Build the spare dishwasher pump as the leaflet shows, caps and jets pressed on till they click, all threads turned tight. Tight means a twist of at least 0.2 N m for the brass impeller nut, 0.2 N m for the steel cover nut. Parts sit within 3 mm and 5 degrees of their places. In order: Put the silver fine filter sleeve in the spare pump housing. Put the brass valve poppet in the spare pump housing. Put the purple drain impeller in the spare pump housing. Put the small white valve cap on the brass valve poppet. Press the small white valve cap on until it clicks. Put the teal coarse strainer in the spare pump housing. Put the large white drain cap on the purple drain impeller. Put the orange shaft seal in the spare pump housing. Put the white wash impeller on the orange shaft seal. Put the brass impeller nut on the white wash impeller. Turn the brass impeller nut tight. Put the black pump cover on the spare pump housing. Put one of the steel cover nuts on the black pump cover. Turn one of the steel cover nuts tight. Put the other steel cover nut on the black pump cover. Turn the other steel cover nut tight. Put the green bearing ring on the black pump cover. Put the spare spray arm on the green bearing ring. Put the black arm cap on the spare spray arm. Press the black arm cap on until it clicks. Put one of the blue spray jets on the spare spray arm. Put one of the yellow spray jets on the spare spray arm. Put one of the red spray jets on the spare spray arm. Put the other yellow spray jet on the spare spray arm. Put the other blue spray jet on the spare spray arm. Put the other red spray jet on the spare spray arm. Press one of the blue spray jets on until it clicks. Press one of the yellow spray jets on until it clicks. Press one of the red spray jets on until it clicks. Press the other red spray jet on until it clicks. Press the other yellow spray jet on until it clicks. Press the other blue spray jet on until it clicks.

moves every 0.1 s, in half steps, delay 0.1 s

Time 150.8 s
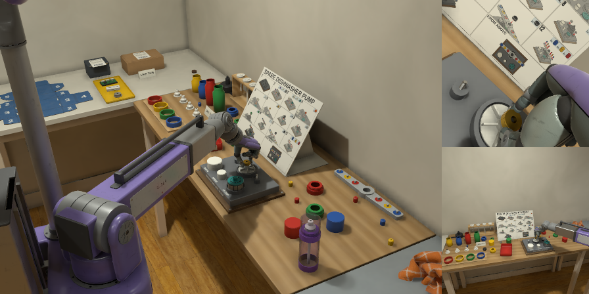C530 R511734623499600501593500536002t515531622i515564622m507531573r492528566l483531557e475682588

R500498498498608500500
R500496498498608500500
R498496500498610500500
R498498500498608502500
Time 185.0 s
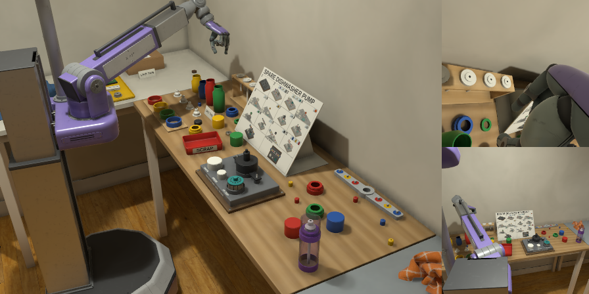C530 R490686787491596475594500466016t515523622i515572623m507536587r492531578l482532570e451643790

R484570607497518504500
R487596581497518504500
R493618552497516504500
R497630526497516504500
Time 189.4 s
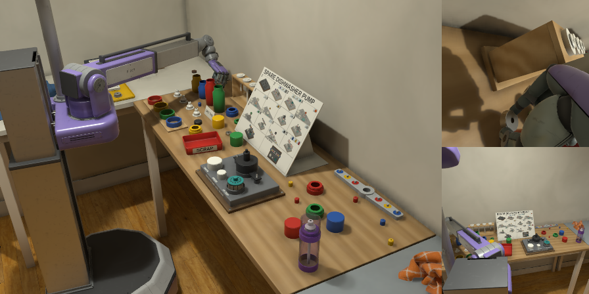C530 R487735809480594472582500443003t515531621i516565623m507532572r492528565l483531557e457682815

R494426480500464500500
R493432466500456500500
R492436449500452500500
R490442439500452500500
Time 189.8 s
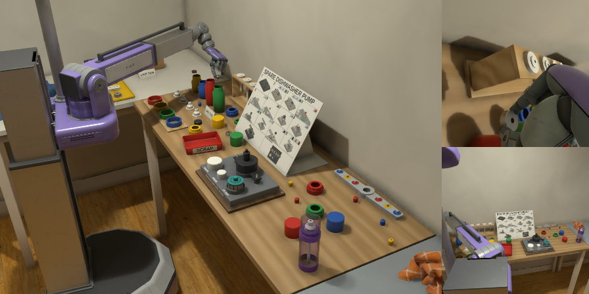C530 R486720804488594468594501466003t515531621i516565623m507532570r492529564l483531556e449670804

R488450432500452500500
R488456430500454498500
R489460424500454498500
R489462424500452500500
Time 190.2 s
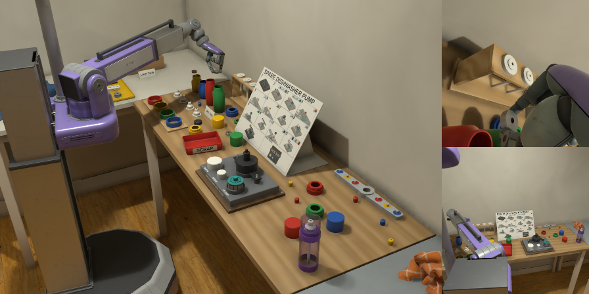C530 R485710791500594466600500499003t515531621i516565623m507532570r492529564l483531556e440663782

R490468429500456500500
R490476439500464500500
R493484456500476500500
R497492477500488500500
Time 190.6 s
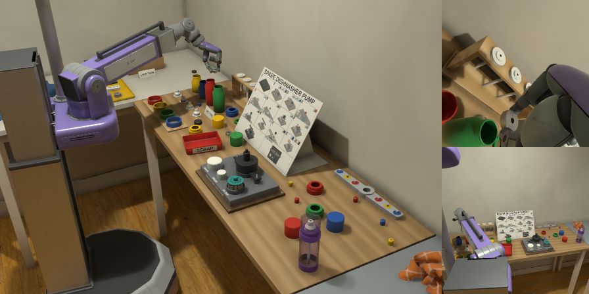C530 R483705778509594467596500528003t515531621i516565623m507532570r492529564l483531556e435659763

R499496494
hold
hold
hold
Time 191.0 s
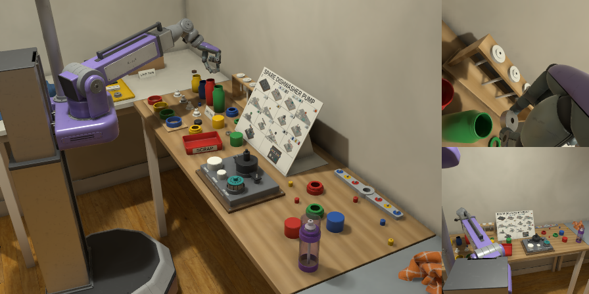C530 R483704776510594467595500531003t515531621i516565623m507532570r492529564l483531556e435659763

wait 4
B500498500
B498492500
R501498496 B496484500
B494475500
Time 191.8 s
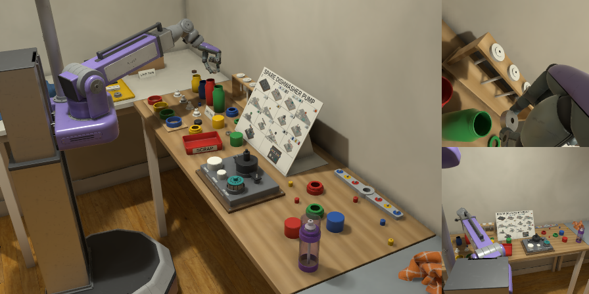C530 R483704773510594467595500531003t515531621i516565623m507532570r492529564l483531556e435659759

R499498494 B492466501
B490459501
B488452501
B486446500
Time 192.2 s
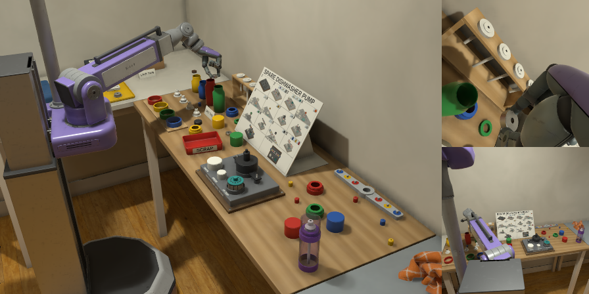C530 R484704756510594467595500531003t515531621i516565623m507532570r492529564l483531556e436659742

B485439501
B484435501
B483432501
B483430501
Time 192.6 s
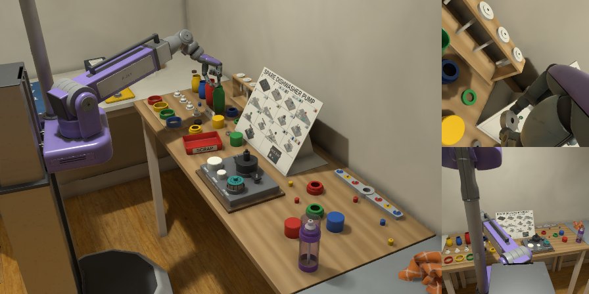C530 R484704729510594467595500531003t515531621i516565623m507532570r492529564l483531556e436659715

R498498500 B483429501
B483429501
B482430501
B483432501
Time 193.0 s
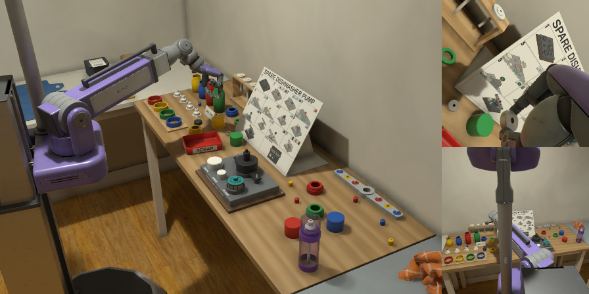C530 R485704700510594467595500531003t515531621i516565623m507532570r492529564l483531556e437659686

B484435501
B485440501
B487446500
B488451500
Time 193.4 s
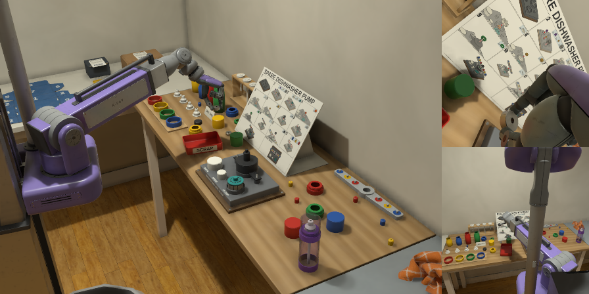C530 R485704674511594467595500532003t515531621i516565623m507532570r492529564l483531556e438659660

B490458501
B492467501
B494475500
B495483500
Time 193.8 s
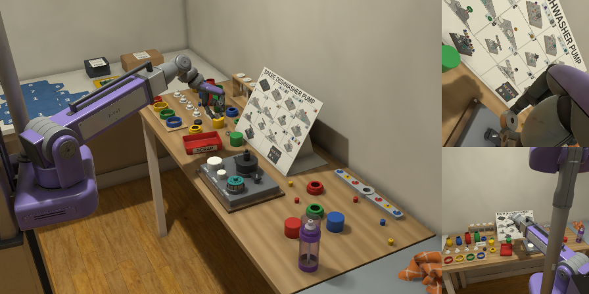C530 R486704659511594468595500532003t515531621i516565623m507532570r492529564l483531556e438659645

hold
hold
hold
hold
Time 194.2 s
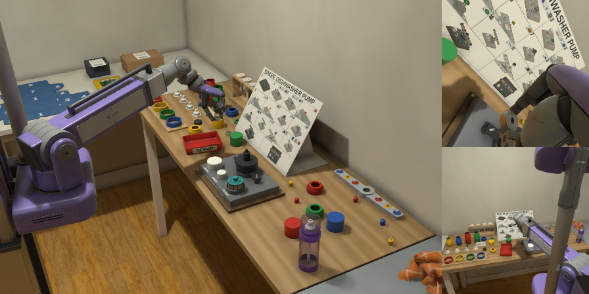C530 R486704657511594467595500532003t515531621i516565623m507532570r492529564l483531556e438659643

hold
R507510487500486500500
R517522479500472500500t503513496r499500498
R523532472500464500500
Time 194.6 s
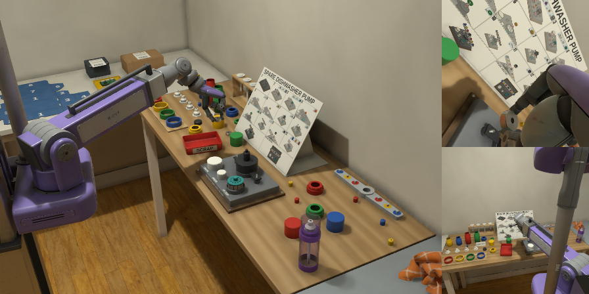C530 R488707655513594468592501540003t515531621i516565623m507532570r492529564l483531556e439661639

R525536469500460500500
R526536467502458500500
R528536467502456498500
R527536469502456498500
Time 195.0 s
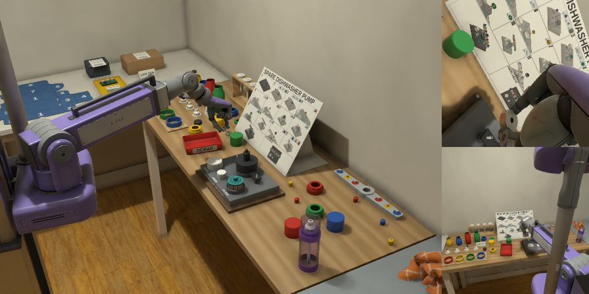C530 R493714650522594474576501565003t516530622i516565623m507532570r492529564l483531556e444667626

R525536469500458500500t500513496
R526536467500458500500
R526536467500458500500
R525538469500456500500
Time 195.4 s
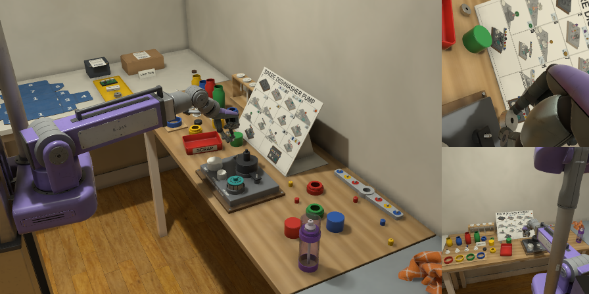C530 R499722644529594481553501585003t516530622i516565623m507532570r492529564l483531556e451674615

R523538472500460500500
R516534481500470500500
R509530488502482500500
R503518495
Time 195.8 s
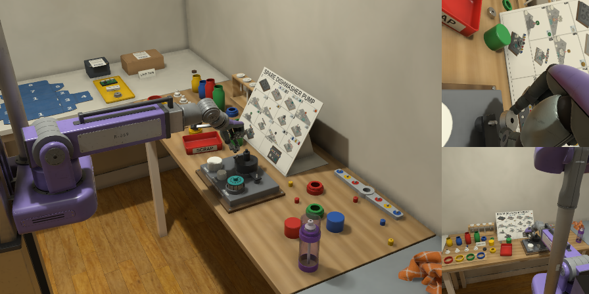C530 R503730640532594488533500594003t515530622i516565623m507532570r492529564l483531556e458680608

R498506498500498500500
hold
R498498498
hold
R500500498
R500504500
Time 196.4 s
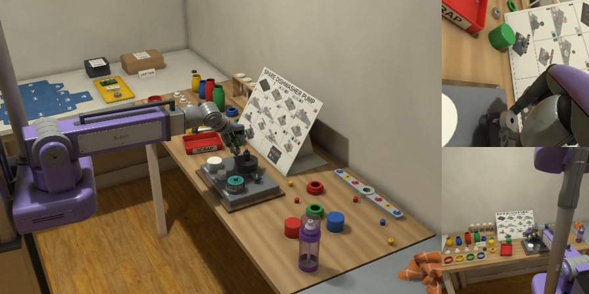C530 R503731640532594489532500595003t515530622i516565623m507532570r492529564l483531556e458681608

R500506500
R500504498
R500504498
R498504498
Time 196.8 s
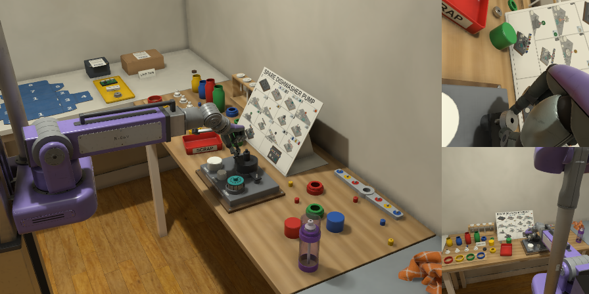C530 R503732640532594488532500595003t515530622i516565623m507532570r492529564l483531556e459682608

R498504498
R498504498
R500504498
R500504498
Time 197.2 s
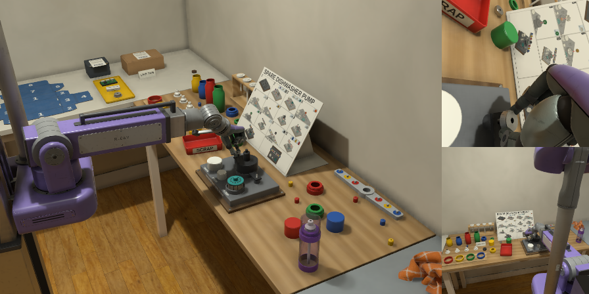C530 R503734640532594488532500595003t515531622i516565623m507532570r492529564l483531556e459683608

R498504498
R498506498
hold
hold
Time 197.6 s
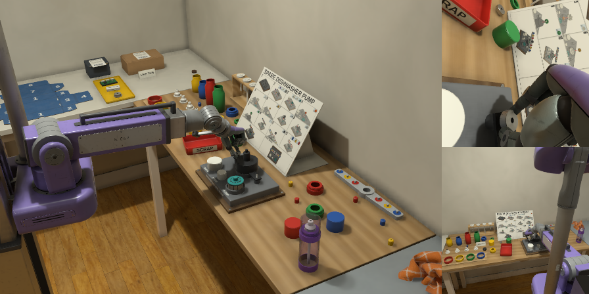C530 R503735640532594489532500595002t516531622i516565623m507532570r492529564l483531556e458684608

hold
Rt500509497i501489498r500500499
Rt500503499i500496499
Rt500499500i500501500r499500500
Rr499500500
R500500498504500509500t500499500i500501500r500500499
R503500497507500522500t500499500r500500499
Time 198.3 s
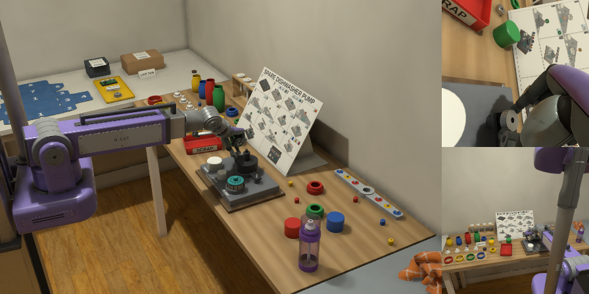C530 R503735640532594489532500595005t516529622i515567623m507532570r491529565l483531556e459684608

R505502497512500531500t500497500i500503500
R507502497513500536500t500494500i500506500m500500504r500500503l500499504
R505500497513500536500m500501506r500501507l499500505
R505498497510496529500t500497500i500502500m500503512r500501505l500499508
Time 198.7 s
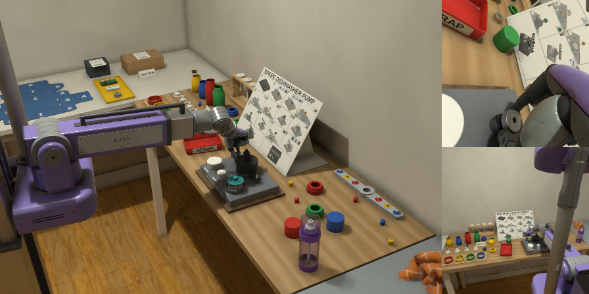C530 R503736640511599496532500595011t515525622i515571623m507532572r492529566l483531558e470683605

R503498497506482518500m500503508r500501503l500501508
R500500498503472507500t500502500i500501500m499503511r499502508l500502509
R498500498500476502500t500505500i500498500m499502507l500502507
hold
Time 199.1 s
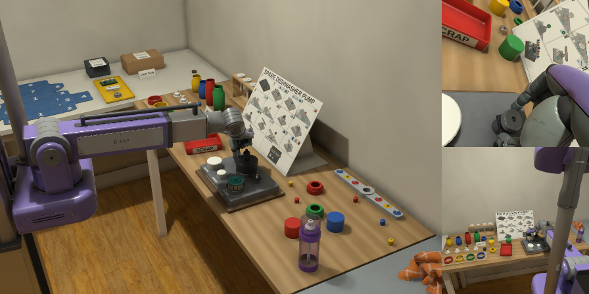C530 R503736640500600500520500598015t515524622i515573623m506535584r491530575l482532568e478684604

hold
Rt500504500i500498500
Ri500498500
Rt500504500
Rt500504500i500498500
R500500500502506498500i500497500
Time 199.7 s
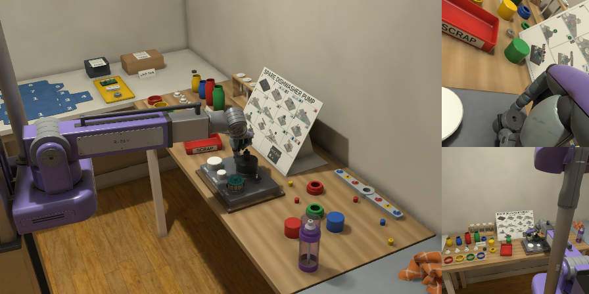C530 R503736640500600500518501598008t515529622i516569623m506536587r491531578l482532570e479684604

R500500500502526498500t500499500
R500500500500550500500i500496500
R498500500500576500500i500495500
R498500500500594500500t501507498i500495499m500500499r500500499
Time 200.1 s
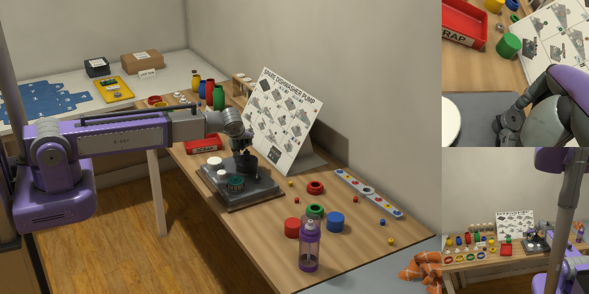C530 R504736640499600500540501592007t514529622i516566623m506536587r491531578l482532570e471683605

R497500497500604498500t502514496i501490498m500499496r501499496l501500497
R498498498500606498500t503520493i503483496m500498496l502499496
R498498500498606498500i503482496m500498496r500499496
R500498500498606498500t502517494m501498496r500499496l502499496
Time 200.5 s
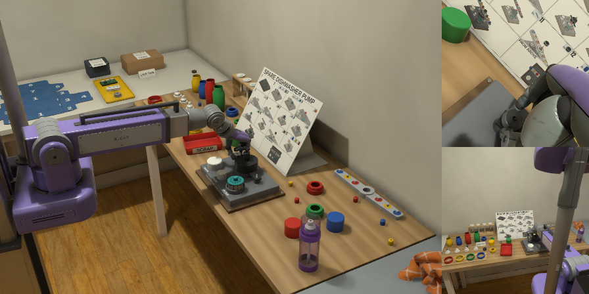C530 R503736640499600500590501543004t515531621i516565623m506535583r492531575l483531567e457683615

R500496500498606498500m501498496r500499496l501499496
R500496500498606498500t503517494m500499496r500499496l501499496
R500498498498608498500m500499496r500499496l501499496
R500498498498606498500m500499496r500499496l501500497
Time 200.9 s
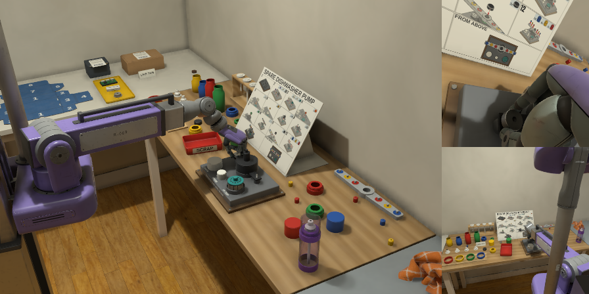C530 R503736640499600500596501471003t514531622i516564623m507533579r492529571l484530562e456684632

R500498500498606500500m500499496r500499496
R500498500498606500500i502484496m500499496r500499496l500501498
R500498498500608500500
R500498498500600500500t503513496i501490498
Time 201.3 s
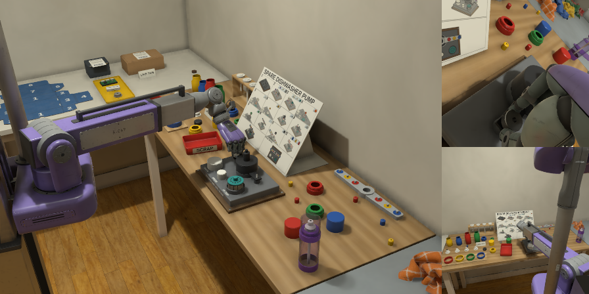C530 R503736640500600500550500414002t513530622i517564623m507532574r492528568l484530559e468684648

R500498498500582502500t501503499i500498499m500500501r500500501l500500501
R500498500498552502500t501500500i500501500m500500502
R500498498500506502500t501499500
R498498498500462502500i499500500
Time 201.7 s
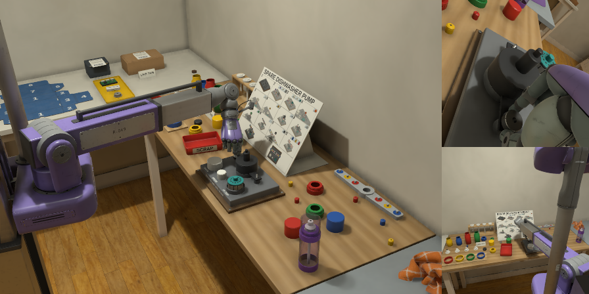C530 R503736640500600500505500400005t513529622i517566623m507531574r492528568l483530559e478684652

R498498498500426500500t501499500i499500500
R498498498500406500500t500496499i499503500
R498498498500398498500t501494500i500506500m500501503r500501503l500500502
R498498498502396498500t501496500i500506500r499502505l499501505
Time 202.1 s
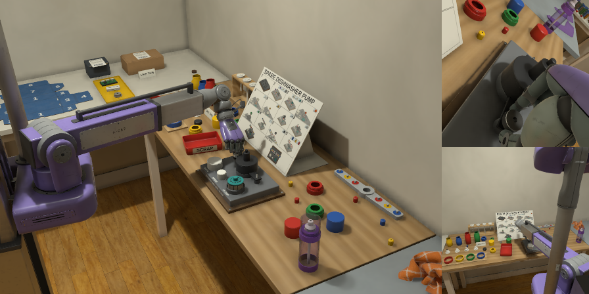C530 R503736640499600500555500416008t514526622i516568623m507531575r492528568l483530559e464684644

R498498498502394498500m500503507r499502506l500500505
R499498496502394498500i499502500r499502506l499501507
R498498498502394498500i499499500r500501505l500501507
R500498498502394498500m500501503r500501503l500501502
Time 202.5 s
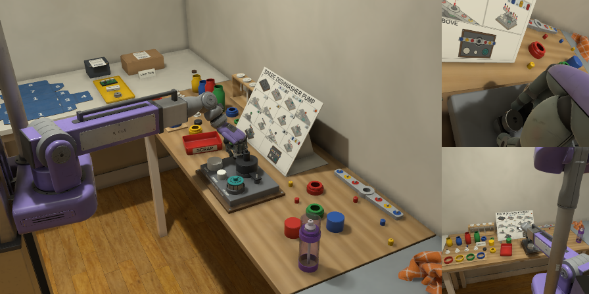C530 R503736640499600500597501475015t515523622i515573623m507534582r491531576l482531566e455684627

R501498496502394498500m499501503l500501502
R501496496502394498500m499501503l500501502
R501496496502394498500m500501503l500501503
R500496498502394498500t500502500i500497500m500501502
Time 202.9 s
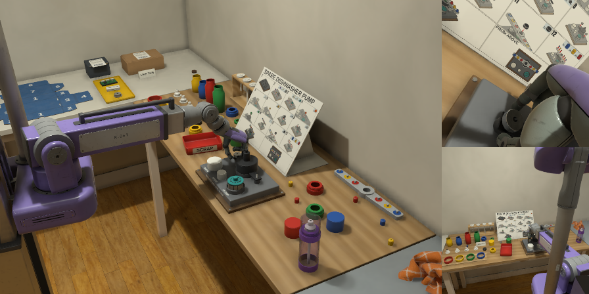C530 R503736640499600499588501547015t515523622i515572623m506535585r491531578l482532569e460683611

R500498498504394501500t500504500i500495500
R500496498504400501500t500504500i500494499
R502496498504418501500t500504500i501494499
R500496498502442500500t500504500
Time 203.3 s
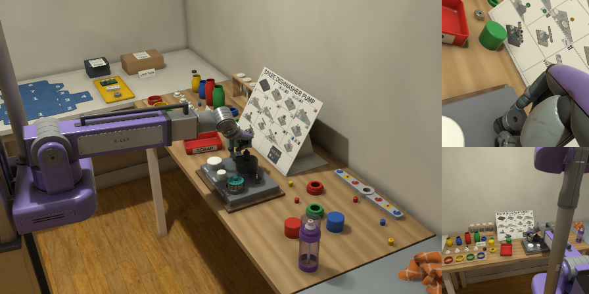C530 R503736640501600499536500593009t515527622i515567623m506536587r491531578l482532570e474684604

R500498498502470502500t500502499i500499500
R500498498t499508497i501493499m500499497r500499497l501499499
Rt499515495i502486497m500498496r500499496l501499496
Rt499518494i503483496m500498496r500499496
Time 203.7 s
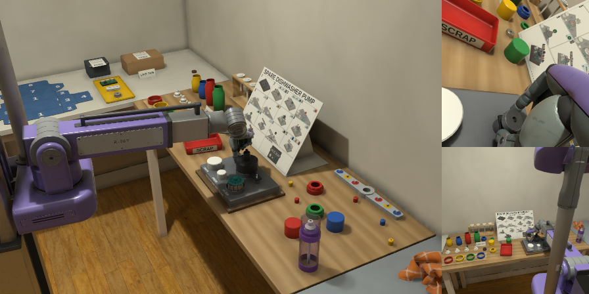C530 R503736640500600500518500598009t518527622i515566623m506536585r491531578l482532569e478684604

Rm500498496r500499496l502499496
R500498498500508500500t497515495i503483496m500498496r500499496l501500496
R500498498500528500500t497508498i501489498m500499496r500499496l501500496
R500498498500554500500t497503499i500494499m501499496r500499496l501499496
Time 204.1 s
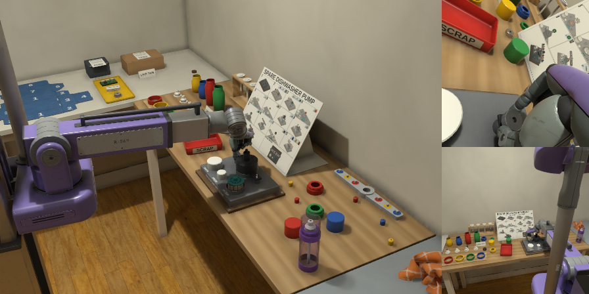C530 R503736640500600500522500597003t518530621i516565623m506533580r491530573l483531563e476684604

R500498498500580500500t499504499m501499496r500499496l501500496
R498500498500598498500m500499496r500499496
R499498496498604498500t501506499m500499496r500499496
R498498498498606498500t502508498i501491498m500499496r500500496l500500499
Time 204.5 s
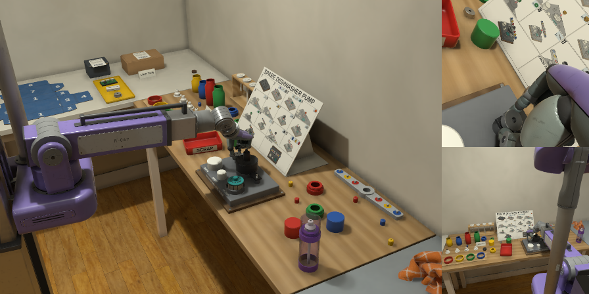C530 R503736640499600500572500569004t516529621i516565623m507532576r492529569l484531559e462683609

R500498498500604500500t502509497i502489497m500500497r500500496l500500499
R498498498500606498500t502511496i502487497m500500497
R498498498498606498500t502513496i502486497r500500497
R498498500498606500500t502515495i502484496m500501498r500500497
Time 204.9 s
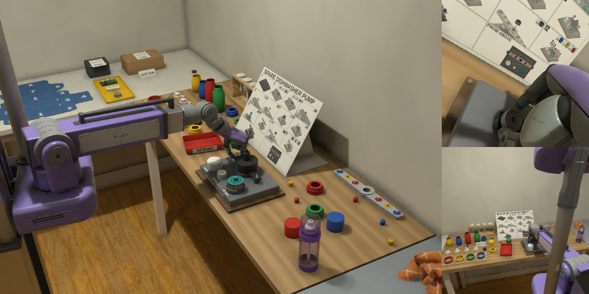C530 R503736640500600501600500503003t517530621i516565622m507532572r492528566l483531557e454684624

R500498500498608500500
R500498498498606500500t503516495i502483496
R500498498498606502500
R500498498500606502500
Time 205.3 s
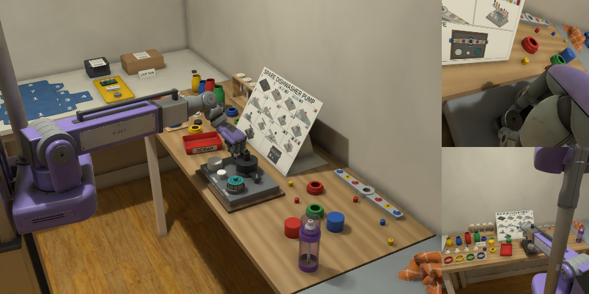C530 R503736640501600501576500435003t516530621i516564623m507533570r492528565l483531557e461684641

R500498500500606502500
R498498500500596502500t502510497i501492498r500500499
R500498500499578504500t500501500i500499500r500500499l500500501
R500498500499542504500t500499500i501500500r499500500l500500499
